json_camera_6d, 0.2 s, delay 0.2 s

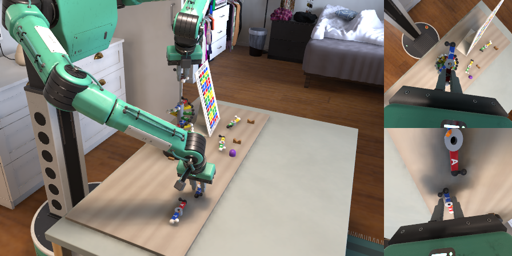R 22 192 1175, 10 65 76, -94 -18 27, 21. L -34 -178 1250, -9 64 77, 98 -7 18, 11. Base. Camera 770, 3 -88 -48
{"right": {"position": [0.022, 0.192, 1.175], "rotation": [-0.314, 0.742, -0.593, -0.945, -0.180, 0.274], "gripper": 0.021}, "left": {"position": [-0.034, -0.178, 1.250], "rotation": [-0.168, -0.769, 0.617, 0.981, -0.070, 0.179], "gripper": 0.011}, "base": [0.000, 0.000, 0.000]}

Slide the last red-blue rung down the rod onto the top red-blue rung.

{"right": {"position": [0.022, 0.204, 1.180], "rotation": [-0.313, 0.739, -0.596, -0.944, -0.176, 0.278], "gripper": 0.000}, "left": {"position": [-0.036, -0.126, 1.278], "rotation": [-0.168, -0.769, 0.617, 0.981, -0.071, 0.178], "gripper": 0.000}, "base": [0.000, 0.000, 0.000]}
